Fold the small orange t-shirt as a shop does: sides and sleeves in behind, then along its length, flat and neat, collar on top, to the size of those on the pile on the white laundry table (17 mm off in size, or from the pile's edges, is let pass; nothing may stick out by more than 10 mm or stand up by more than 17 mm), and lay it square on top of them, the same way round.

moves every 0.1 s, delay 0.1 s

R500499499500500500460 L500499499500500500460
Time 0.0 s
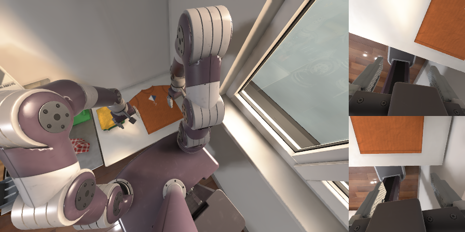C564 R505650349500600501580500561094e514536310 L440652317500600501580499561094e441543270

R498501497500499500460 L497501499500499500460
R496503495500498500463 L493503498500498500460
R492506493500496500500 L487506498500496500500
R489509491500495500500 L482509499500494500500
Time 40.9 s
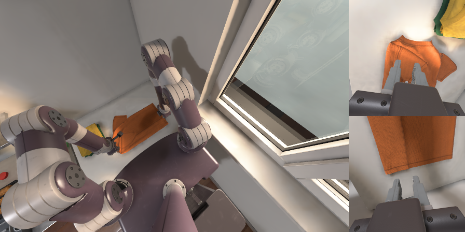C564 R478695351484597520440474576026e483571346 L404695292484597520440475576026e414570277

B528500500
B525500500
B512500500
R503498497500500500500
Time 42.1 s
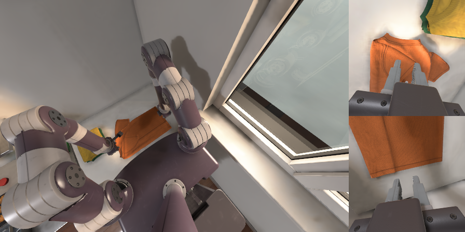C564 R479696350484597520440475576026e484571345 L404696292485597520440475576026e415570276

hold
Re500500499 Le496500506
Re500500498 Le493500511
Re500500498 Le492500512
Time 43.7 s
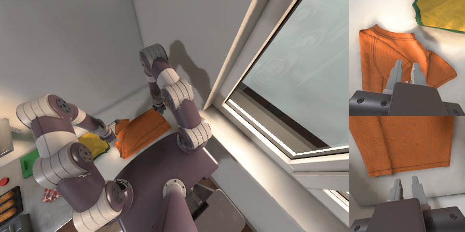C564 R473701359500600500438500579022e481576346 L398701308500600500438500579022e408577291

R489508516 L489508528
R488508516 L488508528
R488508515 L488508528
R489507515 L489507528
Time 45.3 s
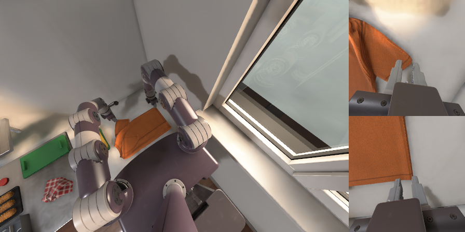C564 R457713381500600500438500579022e477596351 L383714349500600500438500579022e407613300

hold
R500502499 L501501498
R501505499 L502505498
R501508498 L503508498
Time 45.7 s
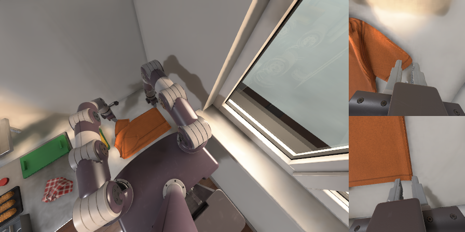C564 R457714381500600500438500579022e476596351 L383714349500600500438500579022e407613300

R501510497 L503510498
R501511497 L503511498
R501512498501500500500 L503512497
R502510498 L503509498500500500500
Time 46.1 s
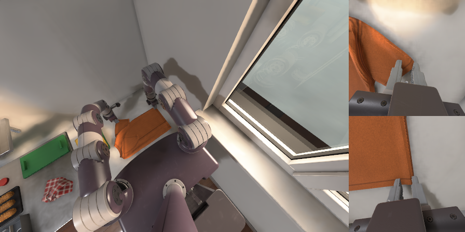C564 R457719381500600500438500579022e476600352 L384719349500600500438500579022e408618300

R501508498 L503508497
R501505498 L502504498
hold
hold
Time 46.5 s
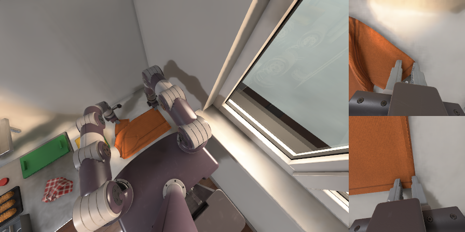C564 R457723380500600500438500579022e476604352 L385723348500600500438500579022e408621299

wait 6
R500500499 L501500498
R500502499 L501502498
R500502499 L501502499
R500502499 L500502499
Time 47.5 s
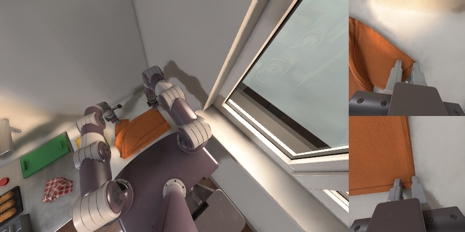C564 R457724380500600500438500579022e476605352 L385723348500600500438500579022e408622299

R501502499 L500502499
R501503499
hold
hold
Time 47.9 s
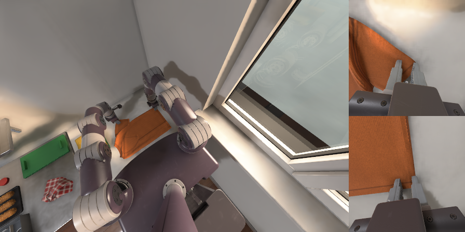C564 R457724381500600501438499579022e475605353 L385724349500600500438500579022e408623300

R501502499
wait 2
R501502499500500500490 L501501498500500500490
R501502499500500500490 L501502498500500500490
R501502499500500500494 L500502498499500500494
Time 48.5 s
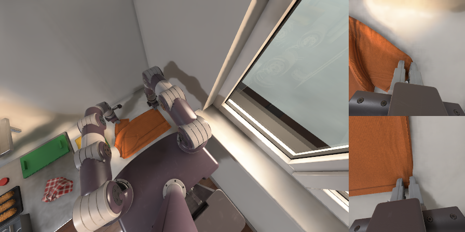C564 R457724381500600501438500579013e476605353 L385724349500600500438500579012e408623300

R500502498500500500494 L501502498499500500494
L501502498500500500495
hold
R501502499
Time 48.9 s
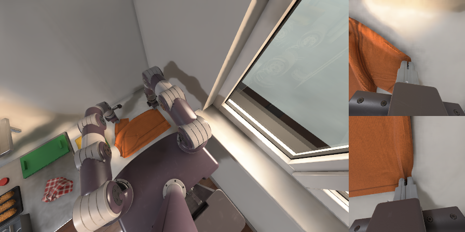C564 R457724381500600501438500579004e475605352 L385724349500600500438500579002e408624299

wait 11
R501503498
hold
R501502499
hold
R501502498500500500495
hold
R501503499
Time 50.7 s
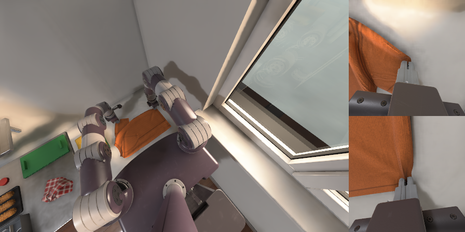C564 R457724381500600501438499579002e475605352 L385724349500600500438500579002e408623300

hold
R501502498
hold
L501503498
hold
L501502498
hold
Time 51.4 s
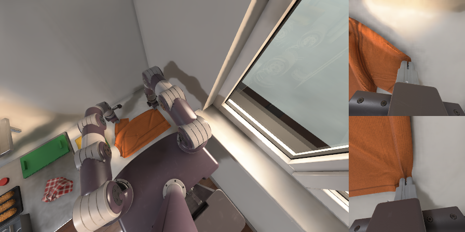C564 R457724381500600501438499579002e475605352 L385724349500600500438500579002e408624300

R501503499
hold
hold
R501502499
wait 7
R501503498
hold
hold
R501502499
hold
hold
hold
hold
R501503498
hold
hold
R501502499
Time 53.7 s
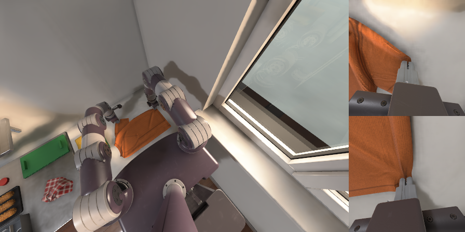C564 R457724381500600501438499579002e475605352 L385724349500600500438500579002e408624300

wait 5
R501501498 L500497497
R501500498501500501500 L499492496500500501500
R502498497502499502500 L497485495
R503495496504499503500 L497479493501500501500
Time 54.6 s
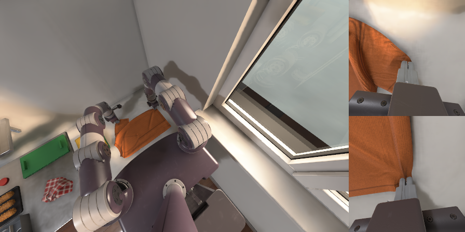C564 R457724381500600501439499579002e476605352 L385722348500600500438500579001e408621299

R503493496505500504500 L498476492502500501495
R502492496505500504500 L499476491
R503492495505500503500 L500476491502500501500
R503493496506500503500 L501478491502500501500
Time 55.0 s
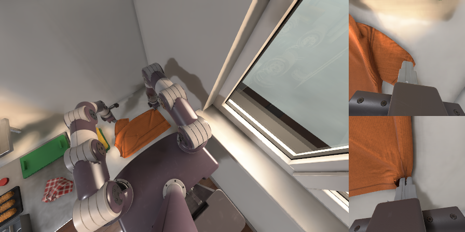C564 R458721379494600508438490578002e477600352 L383713345498600502438497579000e407607299

R503493496506500504500 L504478490503500501500
R503493495506500504500 L507479488503500501500
R504493494506500504500 L509480485503500502500
R504493494506500504500 L511481483503500502500
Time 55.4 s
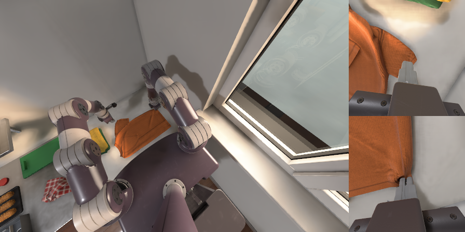C564 R460718378489598517439480577002e477595350 L385704341496600507438492578000e407593297

R504494495506500504500 L512485483503500502500
R504496495505500503500 L512489484504500502500
R503497496504500502500 L509493487503500501500
R502498497503500502500 L506496491502500500500
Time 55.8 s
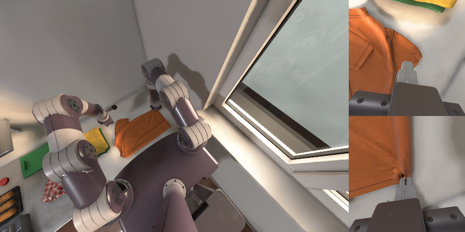C564 R461716376484595525441470575002e478593350 L389697334493599513439485578000e410581294

R501499498 L504498495
hold
hold
hold
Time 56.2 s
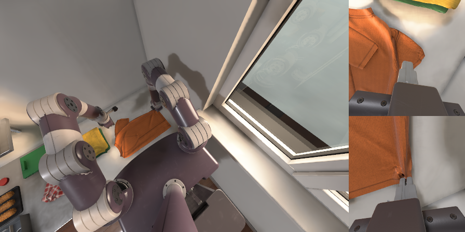C564 R461716375482595527441468574002e478593350 L391696332493599515439484578000e410578293

hold
R500499499501500500500
L499501501499500500538
L498502504497500499500
L496505508496500498500
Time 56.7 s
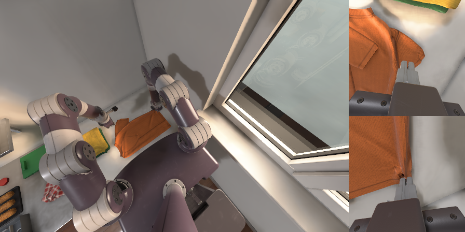C564 R461716375482594528441467574002e478593349 L391696332493599514439485578018e410579293

L495508511495500498500
L494510514495500498500
L494513514495500497500
L495514512496500497500
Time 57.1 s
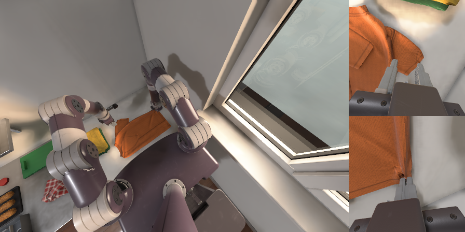C564 R461716375482594528441467574002e478593349 L389700337496600506439492579038e409587296

L495516511496500498500
L496517510497500499500
L497518509
L498519507
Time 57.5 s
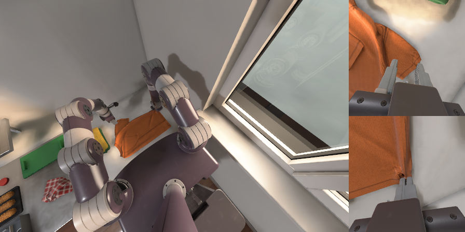C564 R461716375482594528441467574002e478593349 L387707343500600499438500579038e408600299

L499520504
L500519502
L500519501
L500516500
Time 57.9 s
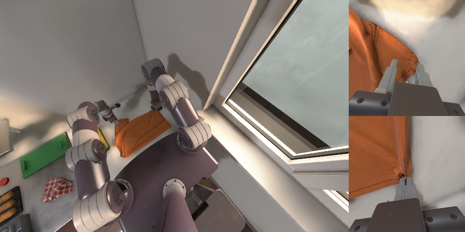C564 R461716375482594528441467574002e478593349 L386716345500600499438500579038e408611300

L500512499
L500507499
hold
hold
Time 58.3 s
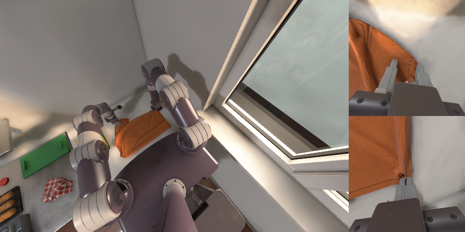C564 R461716375482594528441467574002e478593349 L386722346500600500438500579038e408617300

hold
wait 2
L501501499
L501503499
L500503499
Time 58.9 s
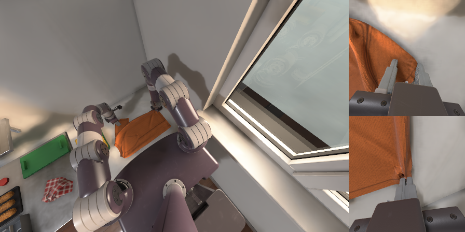C564 R461716375482594528441467574002e478593349 L386723346499600500438500579038e408618300

L500502498
L500502498
L501503498
hold
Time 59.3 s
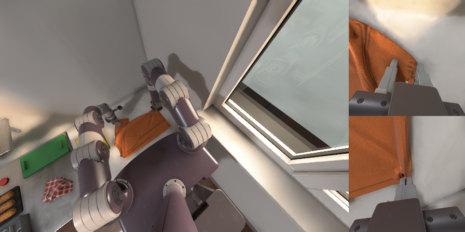C564 R461716375482594528441467574002e478593349 L386724346499600500438500579038e408619300

hold
hold
L501502498500500500490
L500502498500500500490
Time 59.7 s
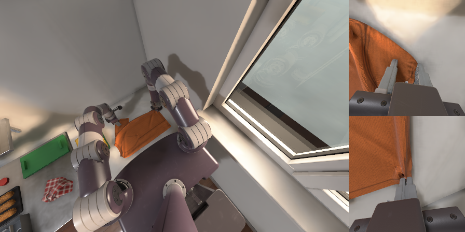C564 R461716375482594528441467574002e478593350 L386724346499600500438499579036e408619300

L500503498499500500490
L501502498499500500490
L501502497500500500491
L501503498500500500491
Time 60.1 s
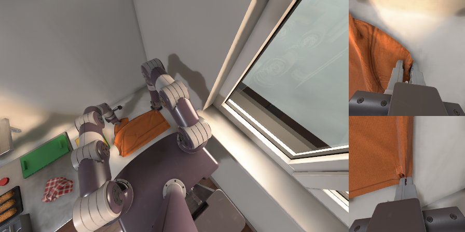C564 R461716375482594528441467574002e478593350 L386724346499600500438500579010e408620300

L501502498500500500495
L501502497500500500495
hold
hold
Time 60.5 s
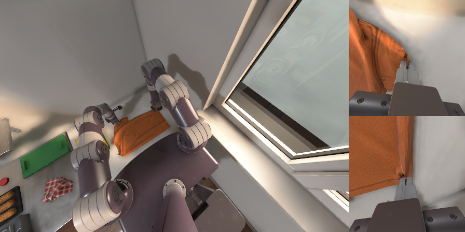C564 R461716375482594528441467574002e478593349 L386724346499600501438499579004e408619300

L501503497
L501503497499500500490
hold
hold
L501502497
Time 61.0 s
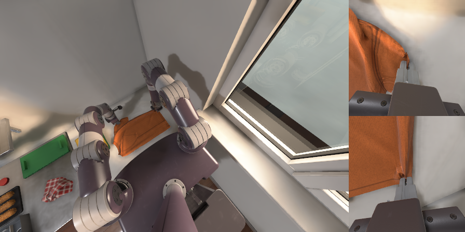C564 R461716375482594528441467574002e478593349 L386724346499600500438499579004e408620300

hold
hold
L501503497
hold
hold
L501502497
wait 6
L500500497500500499500
R500499500500500501500 L499497497
R500498500 L498493497
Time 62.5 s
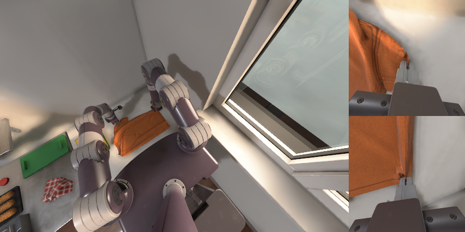C564 R461716375482594528441467574002e478593349 L386724346500600500438500579004e408619299

R500498500 L498489498
R500498500 L498486498501500500500
R500498500501500501500 L498484497502500501500
R500497500502500501500 L497482497503500501500
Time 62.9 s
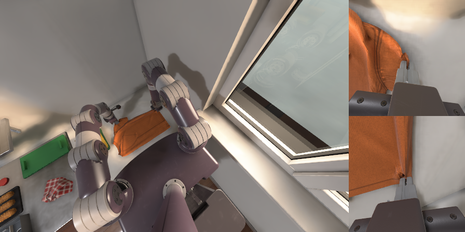C564 R461716376481594528441467574002e478593349 L385720345500600501439499579004e407615299

R500497500502500502500 L498481497503500501500
R500496499502500502500 L499480497503500502500
R501496498503500502500 L500479495503500503500
R501495498503500502500 L504480491504500502500
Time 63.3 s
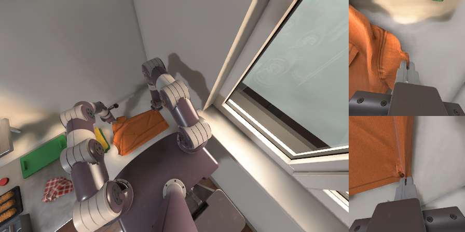C564 R461715376479593530442463573002e479592349 L384712345498600506439494579004e407604299

R501494498503500502500 L508480487505500502500
R502494497503500503500 L511481484505500503500
R503494496504500503500 L513484482505500503500
R504494495504500503500 L513487481506500502500
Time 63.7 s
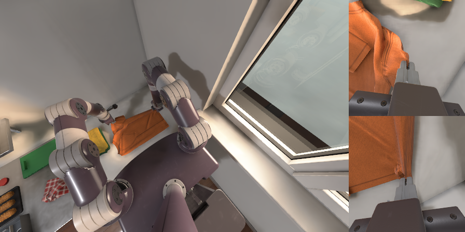C564 R462713375476591534444458571002e479591349 L387704340493599513439486578004e408589296

R504494495504500503500 L512489481506500503500
R504496494504500503500 L511492482506499504500
R505496493504500503500 L514493483506500502500
R505496492504500503500 L514494482506500502500
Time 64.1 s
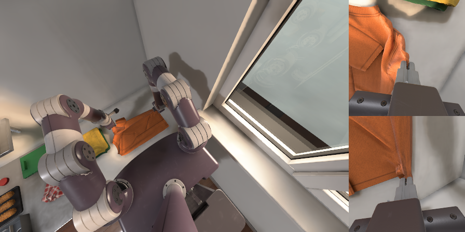C564 R463710373472587540446452568002e480591349 L392699332489597522440475576004e411580293

R506497490504500503500 L514495481507500502500
R507498490504500504500 L514499480508500503500
R507500489504500504500 L513502481508500504500
R507501489505500504500 L513506481508500504500
